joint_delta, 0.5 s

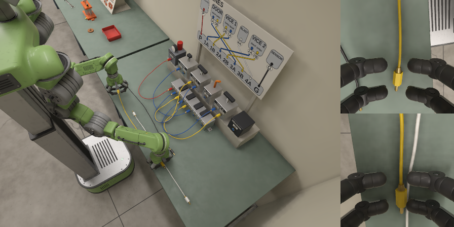R joints 52 -25 68 60 133 130 80, 313 -492 12, 0 0 -100, 100 2 0, 21, tips 18 -19 131, 18 18 131, -18 18 131, -18 -19 131. L joints -35 -42 65 88 122 145 145, 316 36 43, 0 0 -100, -98 20 0, 21, tips 19 18 130, 18 -19 130, -18 -19 131, -18 18 130. Torso joints 714. Base. Camera 155 -813 1049, 30 45 -84, 85 -53 2

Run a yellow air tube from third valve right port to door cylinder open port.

R520483480520519470499499t500500499i500500500m500500500r500500500 L522531392522582395519500i500499500m500499500r500501501 B500500500
